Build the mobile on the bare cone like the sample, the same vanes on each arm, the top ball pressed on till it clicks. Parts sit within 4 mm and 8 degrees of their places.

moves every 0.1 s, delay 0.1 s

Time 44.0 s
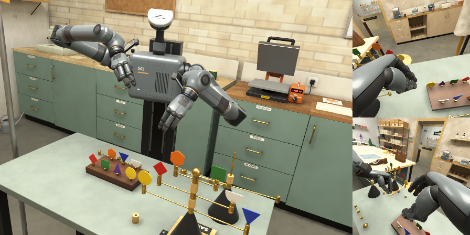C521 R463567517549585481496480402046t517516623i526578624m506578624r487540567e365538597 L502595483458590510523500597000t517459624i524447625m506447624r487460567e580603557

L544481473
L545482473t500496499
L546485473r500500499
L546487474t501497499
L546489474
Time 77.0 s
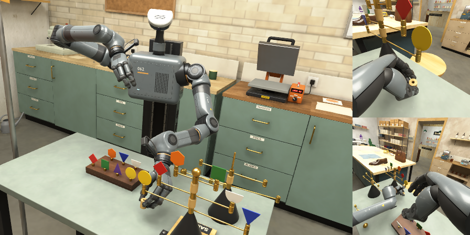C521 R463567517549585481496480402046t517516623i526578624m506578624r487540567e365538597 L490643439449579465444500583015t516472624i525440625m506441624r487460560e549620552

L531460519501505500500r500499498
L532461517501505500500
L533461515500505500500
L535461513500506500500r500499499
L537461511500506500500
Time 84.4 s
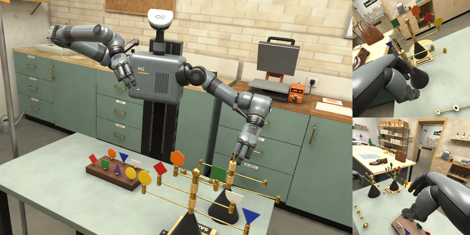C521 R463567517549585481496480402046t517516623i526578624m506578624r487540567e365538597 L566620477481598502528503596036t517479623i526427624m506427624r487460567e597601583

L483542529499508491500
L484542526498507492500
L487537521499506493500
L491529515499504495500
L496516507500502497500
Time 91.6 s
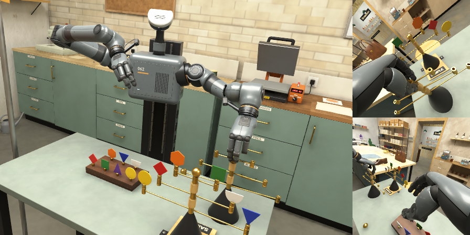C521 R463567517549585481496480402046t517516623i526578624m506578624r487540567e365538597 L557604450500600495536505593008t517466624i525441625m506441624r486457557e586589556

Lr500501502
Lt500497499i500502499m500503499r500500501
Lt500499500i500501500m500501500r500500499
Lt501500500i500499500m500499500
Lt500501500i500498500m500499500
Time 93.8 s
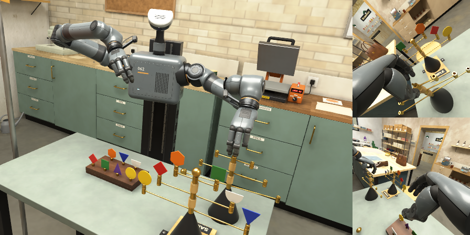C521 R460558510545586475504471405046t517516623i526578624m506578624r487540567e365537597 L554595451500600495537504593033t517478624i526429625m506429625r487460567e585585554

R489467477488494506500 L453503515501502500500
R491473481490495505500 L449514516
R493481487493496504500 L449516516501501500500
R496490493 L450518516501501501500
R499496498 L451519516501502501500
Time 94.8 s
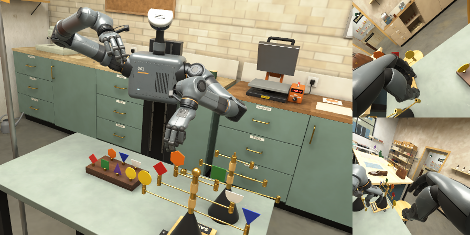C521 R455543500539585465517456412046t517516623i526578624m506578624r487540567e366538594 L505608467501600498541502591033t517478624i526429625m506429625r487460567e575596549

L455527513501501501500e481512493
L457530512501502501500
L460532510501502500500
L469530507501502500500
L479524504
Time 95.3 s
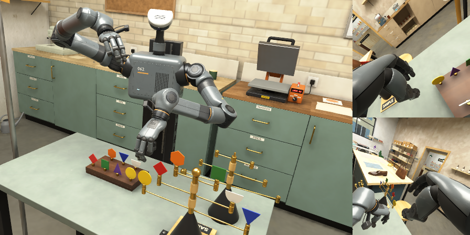C521 R455543500539585465516456412046t517516623i526578624m506578624r487540567e366538594 L479626474500600500544500590033t517478624i526429625m506429625r487460567e561605545

L491514501
L498504500
hold
hold
L495508503
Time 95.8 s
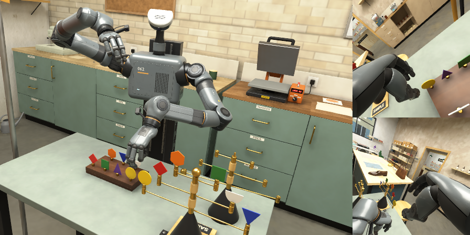C521 R455543500539585465517456412046t517516623i526578624m506578624r487540567e366538594 L476631475500600500544500590033t517478624i526429625m506429625r487460567e560606545

L490518506
L489523507
L491522505
L493521504
L495519503
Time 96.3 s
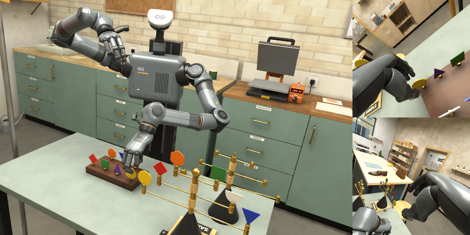C521 R455543500539585465516456412046t517516623i526578624m506578624r487540567e366538594 L471639477500600500544500590033t517478624i526429625m506429625r487460567e558610547

L498511501
hold
hold
hold
Lt500495500i499507500m500506500
hold
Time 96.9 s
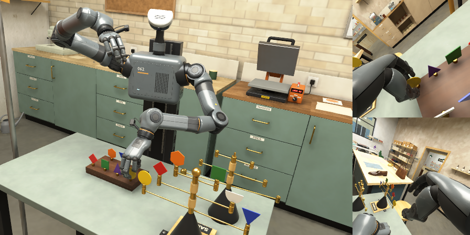C521 R455543500539585465516456412046t517516623i526578624m506578624r487540567e366538594 L470644478500600500544500590031t517477624i526430625m506430625r487460567e557612548

Lt500495499i499507499m500506499
Lt500495499i499507499m500506499
Lt500496500i499506500m500506500
Lm500505500
Lt499497500i500505500m500505500
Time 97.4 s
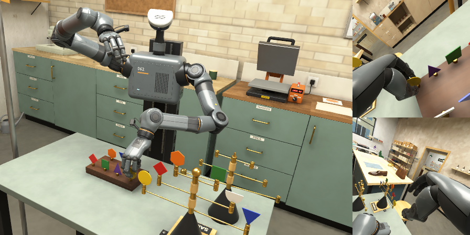C521 R455543500539585465516456412046t517516623i526578624m506578624r487540567e366538594 L470644478500600500544500590013t517470624i525441625m506440625r487460567e557612548

Lt499496500i499506500m500506500
Lt500495500i499506500m500505500
Lt500496500i500505500m500505500
Lt500495500m500504500
Lt500495500
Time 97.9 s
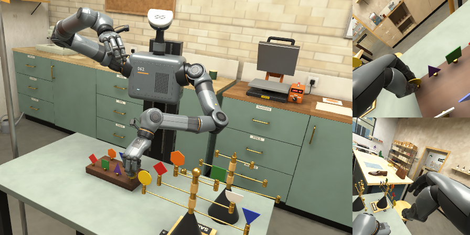C521 R455543500539585465516456412046t517516623i526578624m506578624r487540567e366538594 L470644478500600500544500590001t517465624i524448625m506447625r487460567e557612548

L500497500t500499500i500502499m500501499
L500491500t501496498i500504498m500503498
L500484500t501493497i499506498m500504497r500500497
L500479501t501489496i499506498m500505497
L507474499m500504498r500500497
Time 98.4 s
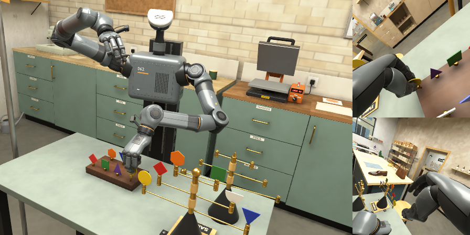C521 R455543500539585465516456412046t517516623i526578624m506578624r487540567e366538594 L470639478500600500544500590000t517463623i524449625m506448624r487460565e557611547

L519469496500499500500r500500497
L531467492500498500500t501491497r500500497e520483499
L539469491500498500500r500500497
L544473490501498500500
L545477489501498500500r500499497
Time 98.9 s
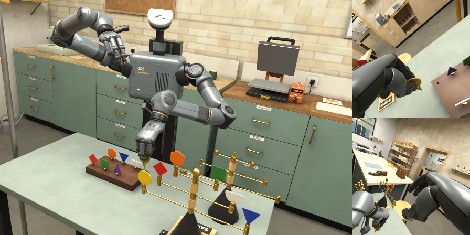C521 R455543500539585465517456412046t517516623i526578624m506578624r487540567e366538594 L487622474500600500542500591000t517463623i524449625m506448624r487460560e567603547

L544478488500498500500
L545480488500498500500
L546481487500498500500i499506498r500499498
L546484487500498499500
L541489488500497499500
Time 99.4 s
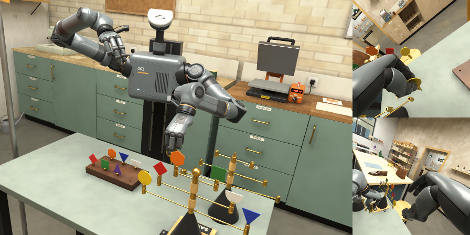C521 R455543500539585465517456412046t517516623i526578624m506578624r487540567e366538594 L512612467500600500538500592000t517463623i524449625m506448624r487458557e578596552

L531497490500497500500
L518502493500498500500
L508502496
hold
hold
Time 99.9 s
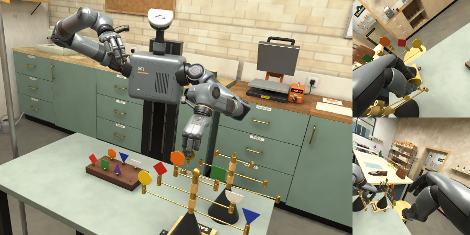C521 R455543500539585465516456412046t517516623i526578624m506578624r487540567e366538594 L521611463500600500536500593000t517463623i524449625m506449624r487458557e581595553

hold
L497505499499497503500
L496511498499495505500
L497512499499496504500
L499509500
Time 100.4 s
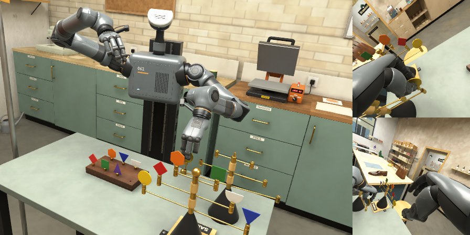C521 R455543500539585465516456412046t517516623i526578624m506578624r487540567e366538594 L520615463495600499531503595000t517463623i524449625m506449624r487458557e581598555

L501509503500502500500
L502508506500504500500
L503506508500506500500
L503504509500507500500
L502502506
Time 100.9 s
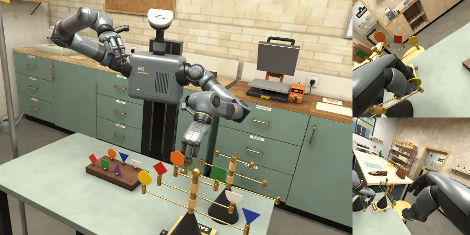C521 R455543500539585465517456412046t517516623i526578624m506578624r487540567e366538594 L521619466495600499538503592000t517463623i524449625m506449624r487458557e583599558

hold
hold
hold
Lt501495499i500503499m500501500
Lt500499500i500501500m500501500
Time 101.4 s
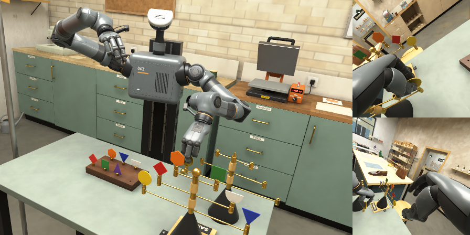C521 R455544500539585465517456412046t517516623i526578624m506578624r487540567e366538594 L521619466495600499539503592000t517463623i524449625m506448624r487458557e584599559

Lt500501500i500499500m500499500
Lt500501500i500498500m500498500
Lt500502499i500496500m500497499
Lt500503500m500497500
Lt500509500i501486500m500490500r500501504
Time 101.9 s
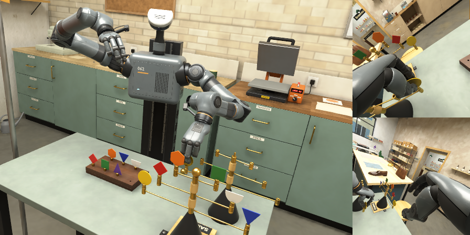C521 R455543500539585465516456412046t517516623i526578624m506578624r487540567e366538594 L521619466495600499539503592004t516466623i524445625m506445624r487458557e584599559

Lt500514500i502482500m500485500r500501505
Lt500511500i501486499m500486500r500501505
Lt500505500r500501506
Lm500496501r500501505
hold
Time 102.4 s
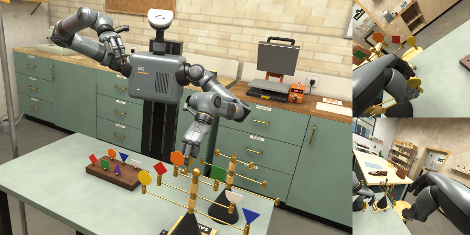C521 R455543500539585465516456412046t517516623i526578624m506578624r487540567e366538594 L521619466495600499539503592032t516478623i526429624m506430624r487460564e584599559

L503494500r500500502
L508483499
L506474501499501498500
L496469506498501494500
L480474514498501492500
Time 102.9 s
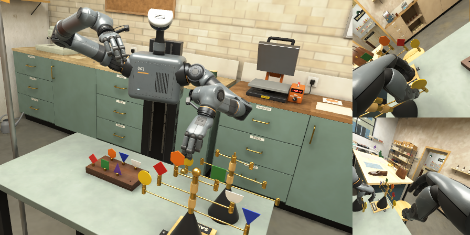C521 R455543500539585465517456412046t517516623i526578624m506578624r487540567e366538594 L522609467498600497540503592033t516478623i526429624m506429625r487460567e584595557

L464487522498501492500
L454498527498502493500
L452504529498501495500
L454507528498501495500
L454509528499501496500e480503485
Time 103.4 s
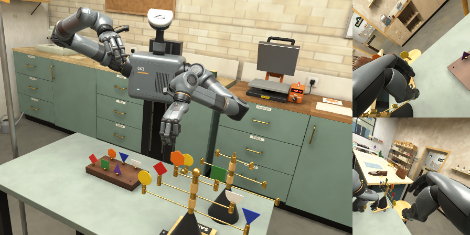C521 R455543500539585465516456412046t517516623i526578624m506578624r487540567e366538594 L500607481511599493542502591033t516478623i526429624m506429625r487460567e577596550

L454510528499501496500
L454513528499501496500
L455515528499501496500
L456517527499501496500
L456521526499501497500
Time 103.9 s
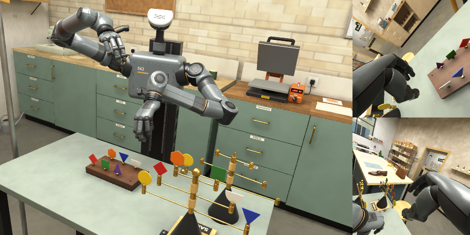C521 R455543500539585465516456412046t517516623i526578624m506578624r487540567e366537594 L478613495518598491543501590033t516478623i526429624m506429625r487460567e565598543

L459525525499501497500
L465526521499501497500
L476524514499500498500
L487518507500500499500
hold
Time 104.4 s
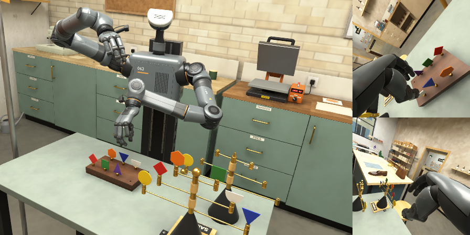C521 R455543500539585465516456412046t517516623i526578624m506578624r487540567e366537594 L460626505523597488544500590033t516478623i526429624m506429625r487460567e548604540

hold
hold
hold
L497510501500497500500
L495520501500493500500e492505501
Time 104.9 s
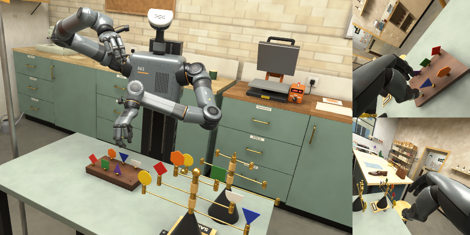C521 R455543500539585465517456412046t517516623i526578624m506578624r487540567e366537594 L459629506523597489543500590033t516478623i526429624m506429625r487460567e547605540

L495524501500493500500
L497524501500495500500
L499523501
L500519500
L500510500
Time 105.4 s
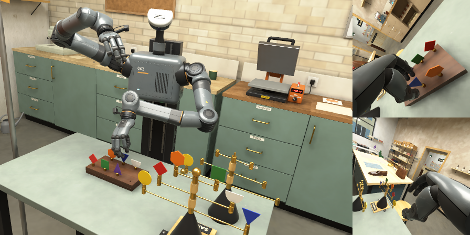C521 R455543500539585465516456412046t517516623i526578624m506578624r487540567e366538594 L458641506524597491536500593033t516478623i526429624m506429625r487460567e545609542

L500503500
hold
hold
Lt500498501i500501501m500503500
Lt500496501i500504501m500505500
Lt500495500m500505500
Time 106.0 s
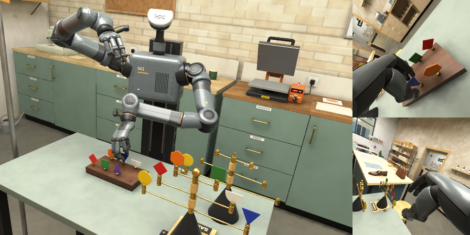C521 R455543500539585465517456412046t517516623i526578624m506578624r487540567e366538594 L458642506524597491536500593030t516476624i526430625m506431625r487460567e545609542

Lt500494500i499507500m500506500
Lt500494500i499507500m500505500
Lt500495500i499507500m500506500
Lt500494500i499507500m500506500
Lt500494500i499508500m500506500
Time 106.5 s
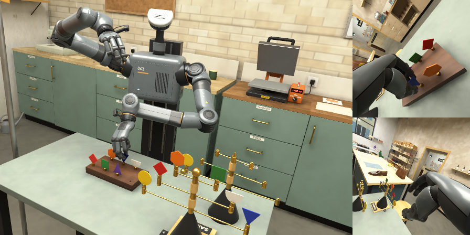C521 R455543500539585465516456412046t517516623i526578624m506578624r487540567e366538594 L458642506524597491536500593014t516469624i525439625m506439625r487460567e545609542

Lt500494499i499508499m500506499
Lt500494500i499507499m500506500
L500499501t500495500i500504499m500505500
L500493501t501499500m500500499
L500487500t501495498i500503499m500501499r500500499
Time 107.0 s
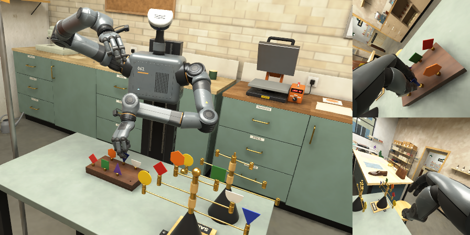C521 R455543500539585465516456412046t517516623i526578624m506578624r487540567e366538594 L458641506524597491536500593000t516463624i524447625m506446625r487460567e545609542

L501480500t501491496i500505498m500502498r500500497
L503474500t501490496i500506498m500504498
L511465499r500500497e506487494
L521460497500501500500t501490497i499507498m500505498r500500497e515484494
L531459494r500500497
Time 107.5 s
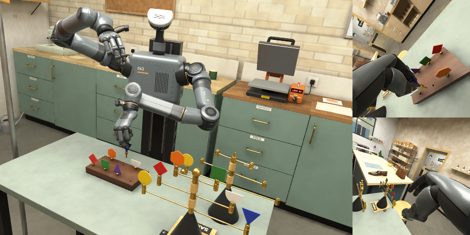C521 R455543500539585465516456412046t517516623i526578624m506578624r487540567e366537594 L462625505523597491536500593000t516461623i524448625m506446624r487460563e548604540

L537462490500501499500r500500497
L540466487500501499500
L541469486r500499497
L542472484500501500500
L543475483
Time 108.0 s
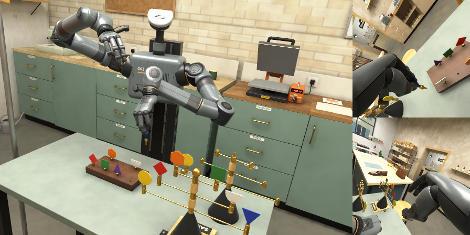C521 R455543500539585465517456412046t517516623i526578624m506578624r487540567e366538594 L482608499523597490538500593000t516462623i524448625m506447624r487459559e560598541

L545476481r500499498
L545478481500501499500
L544480480e528486515
L545481479
L546482478
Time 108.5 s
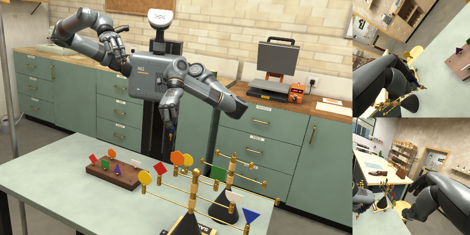C521 R455543500539585465517456412046t517516623i526578624m506578624r487540567e366537594 L508595487524597490539500592000t516462623i524448625m506447624r487458556e579591550

L546484478500501500500
L546486478
L547487477
L547488476499500499500
L547490476
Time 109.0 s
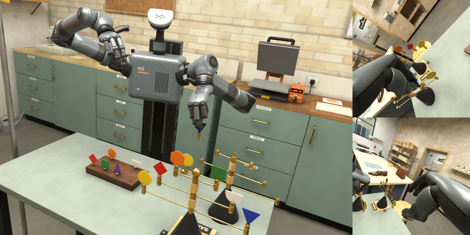C521 R455543500539585465517456412046t517516623i526578624m506578624r487540567e366537594 L534588474523597490540500591000t516462623i524448625m506447624r487458556e587586557

L546492476500501500500
L547493475500501500500
L547495474
L546498473
L545501473
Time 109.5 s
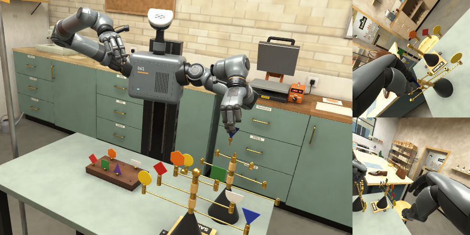C521 R455543500539585465516456412046t517516623i526578624m506578624r487540567e366537594 L556585462523597490542500591000t516462623i524448625m506447624r487458556e589583558

L545503472499501499500
L544508472
L543512471
L540518470
L536523470
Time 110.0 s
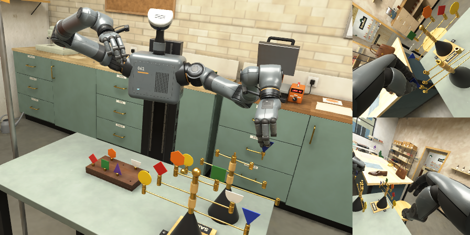C521 R455543500539585465516456412046t517516623i526578624m506578624r487540567e366537594 L583591445523597489543500590000t516462623i524448625m506447624r487458556e585580552

L530531471
L524535473499501499500
L515533479
L507527485
L502515492
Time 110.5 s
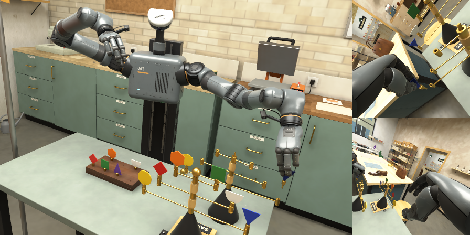C521 R455544500539585465516456412046t517516623i526578624m506578624r487540567e366537594 L594606433523597489544500590000t516462623i524448625m506447624r487458556e575578544

L500504498
L500500500500500500500t502490497m500503499r500499500
hold
hold
L494504500497495501500
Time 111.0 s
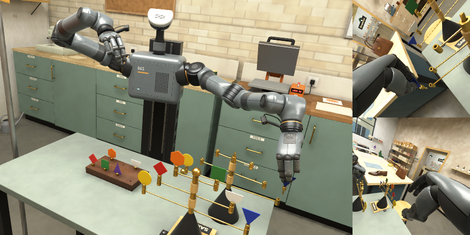C521 R455543500539585465516456412046t517516623i526578624m506578624r487540567e366537594 L594609432523597489544500590000t516462623i524448625m506447624r486457556e573578541

L491508500494491502500
L493510501495493502500
L497509501
L499508500
L499509500
